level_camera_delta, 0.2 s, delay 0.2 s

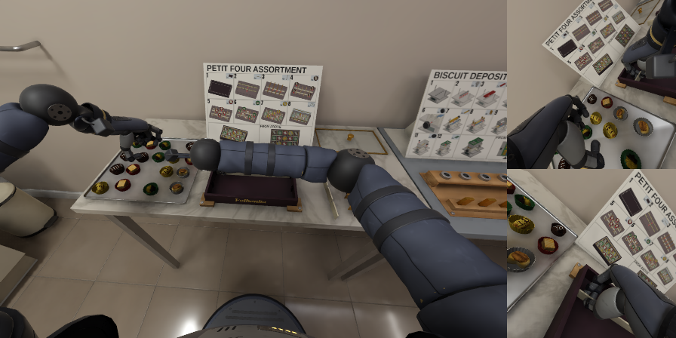R -99 457 406, 5 100 8, 8 -8 99, 0, tips 16 40 124, 25 53 126, 7 54 125, -10 43 56, -22 42 51. L -312 362 395, 0 100 0, -48 0 -88, 29, tips 16 -16 107, 16 -77 108, 6 -44 74, -10 -40 66, -21 -39 60. Base. Head 2 48. Camera 485, 0 74 67, 100 0 0

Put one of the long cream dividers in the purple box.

R500503499t503516494i497491497m499492496r500500500l500500500 L500500500500500500499t500500500i500500500m500500499r500500500l500500500
